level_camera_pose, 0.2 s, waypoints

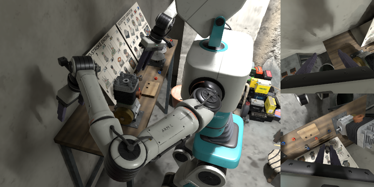R 3 632 946, -39 92 -3, -70 -32 -64, 20. L -261 595 604, -35 91 23, 54 0 84, 93. Base. Camera 824, 0 65 76, 100 0 0
R501658486461592497430468436020 L435649401465591523554500584093 B500500500

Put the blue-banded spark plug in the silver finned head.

R496647477460592497452476415000
